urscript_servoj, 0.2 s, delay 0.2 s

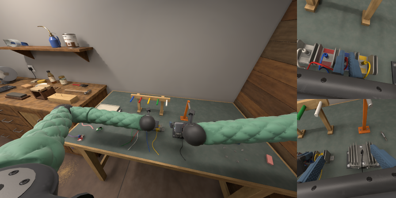R joints 94 35 -110 139 -158 80 100, 618 4 153, 78 24 -58, 30 -95 0, 110. L joints 61 54 -83 136 -159 90 89, 645 199 59, 69 11 -71, 16 -99 0, 11. Torso joints 659. Camera 146 34 619, 78 30 -55, 36 -93 0
servoj([1.6435, 0.6079, -1.9285, 2.4195, -2.7534, 1.3902, 1.7525]) # right
rq_move(0) # right
servoj([1.0617, 0.9495, -1.4456, 2.3667, -2.7684, 1.5623, 1.5585]) # left
rq_move(230) # left
set_torso([0.659])

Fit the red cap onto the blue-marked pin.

servoj([1.1342, 0.9519, -1.4061, 2.4090, -2.6676, 1.6247, 1.5504]) # left
rq_move(137) # left
